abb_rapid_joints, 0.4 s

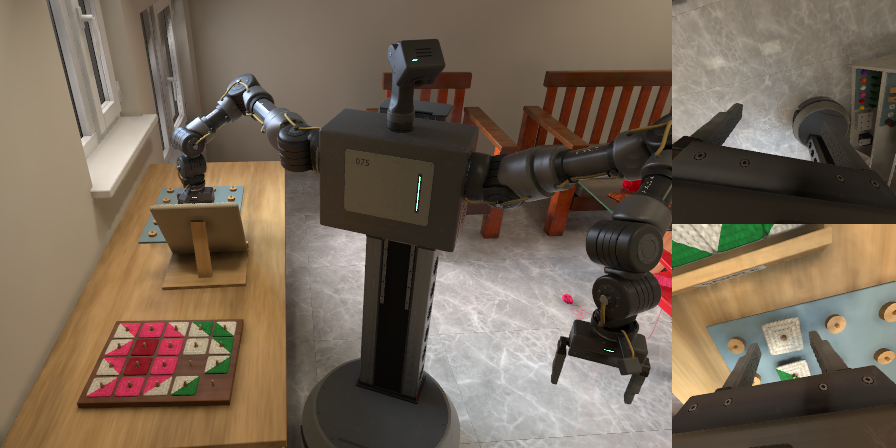R joints 79 135 -112 106 -59 0 33, -20 -675 53, 0 0 -100, 43 -90 0, 68. L joints -33 130 17 110 -56 23 135, 446 481 229, 0 0 -100, 0 -100 0, 110. Torso joints 715. Base. Camera 1224 287 947, -80 -31 -51, -36 93 1
T_ROB_R: MoveAbsJ [78.9,135.3,-111.8,106.0,-59.3,0.0,33.4], vmax, fine, tool0;
T_ROB_R: g_MoveTo 67.8;
T_ROB_L: MoveAbsJ [-33.2,130.5,16.6,110.5,-56.4,22.9,135.3], vmax, fine, tool0;
T_ROB_L: g_MoveTo 110.0;
Set_torso [715.3];
Set_base [0.0,0.0,0.0];

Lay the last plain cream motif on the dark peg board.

T_ROB_R: MoveAbsJ [80.1,134.6,-114.1,104.9,-58.2,-0.6,32.8], vmax, fine, tool0;
T_ROB_L: MoveAbsJ [-33.2,130.5,16.7,110.5,-56.4,22.9,135.4], vmax, fine, tool0;
